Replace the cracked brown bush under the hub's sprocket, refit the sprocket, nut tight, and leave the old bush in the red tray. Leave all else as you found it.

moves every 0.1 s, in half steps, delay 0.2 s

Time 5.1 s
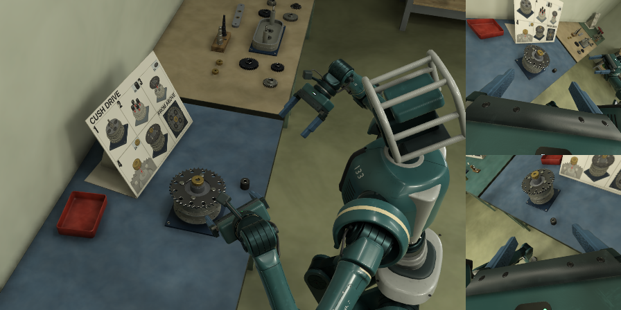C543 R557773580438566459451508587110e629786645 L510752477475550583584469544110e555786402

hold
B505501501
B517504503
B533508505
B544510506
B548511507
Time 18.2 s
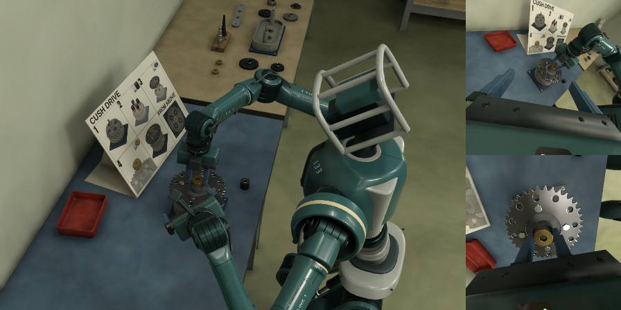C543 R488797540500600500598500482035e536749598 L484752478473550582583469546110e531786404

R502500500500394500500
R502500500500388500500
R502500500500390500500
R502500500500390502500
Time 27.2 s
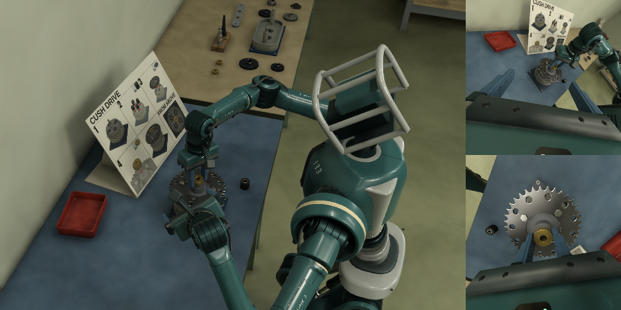C543 R488796540500600500428500431035e535754597 L484752478473550582583469546110e531786404

R502498502500390500500
R502498502500392500500
R502498502500400500500
R502500502500436500500
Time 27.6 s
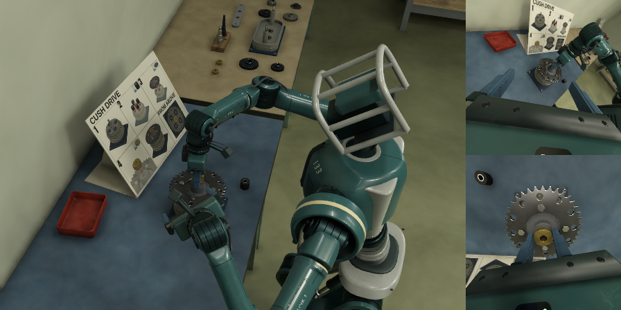C543 R488796540500600500503500400035e535754597 L484752478473550582583469546110e531786404

R502500502502478500510
R502500502502496500509
hold
hold
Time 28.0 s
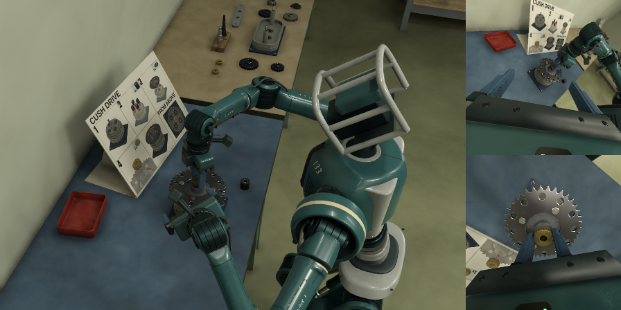C543 R488796540500600500549500413039e535755597 L484752478473550582583469546110e531786404

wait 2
R500498500500524500500
R500500500498552500500
R500500500498578500500
R500500500500598500500
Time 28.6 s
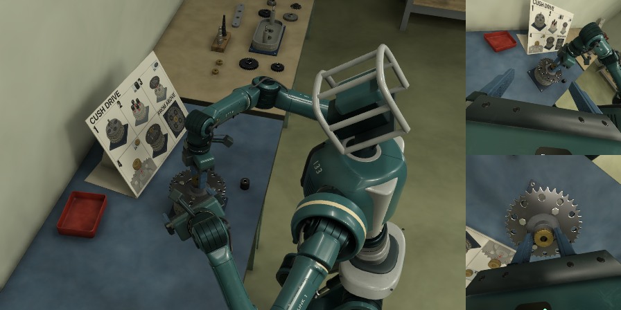C543 R488796540500600500543500410044e535755597 L484752478473550582583469546110e531786404

R498500498500608498500
R500500498500610498500
R500500500500610500500
R500500500500608500500
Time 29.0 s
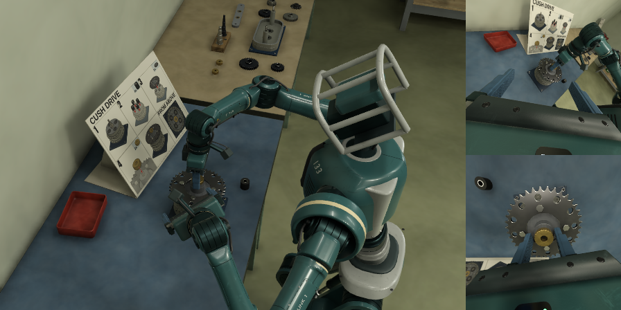C543 R488796540500600500475500403044e535754597 L484752478473550582583469546110e531786404

R500500500498608500500
R500500500498608500500
R500500500500608500500
R500500500500608500500
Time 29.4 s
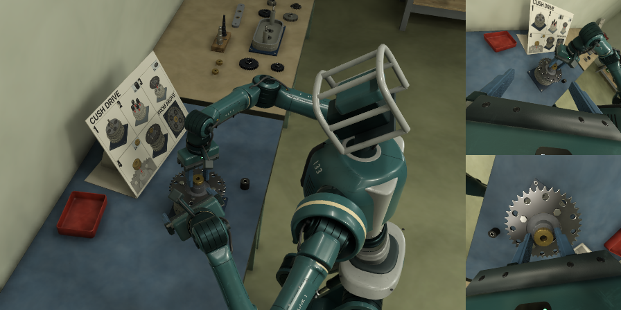C543 R488796540500600500412500453044e535753597 L484752478473550582583469546110e531786404

R500500500500610500500
R500500500500608498500
R500500500498608498500
R500500500500610500500e500502500
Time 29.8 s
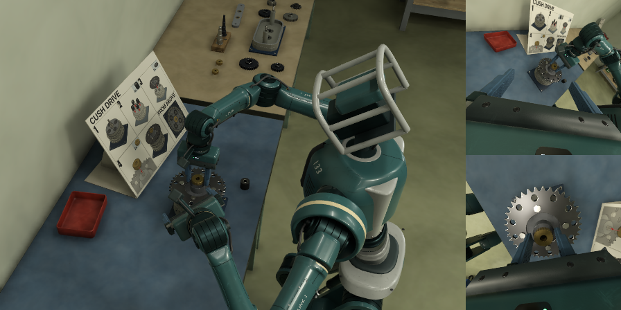C543 R488796540500600501406499533044e535752597 L484752478473550582583469546110e531786404

R500500500500610500500
R500500498500608500500
R500500500500608500500
R500500500500608500500
